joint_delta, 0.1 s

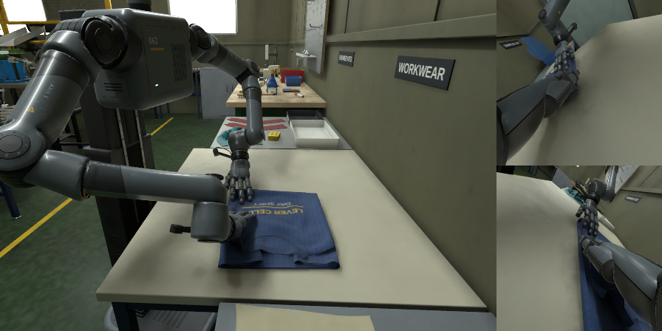R joints 3 54 -33 105 96 -58 -80, 383 -186 776, -1 21 -98, -4 98 21, 29, tips 58 103 74, 33 143 96, 6 154 100, -22 145 96. L joints 32 64 -83 113 -153 8 -160, 304 58 777, 9 -21 -97, -41 89 -22, 29, tips 58 -103 74, 34 -144 91, 6 -153 101, -22 -144 96. Torso joints 731. Base. Camera 639 -751 1268, -31 87 -39, 94 34 -1

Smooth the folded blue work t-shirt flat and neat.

R502500497500494501504499t500500500i500499501m500498502r500499501 L516518478501504478499499t500500500i500501502m500501502r500500501 B500500500
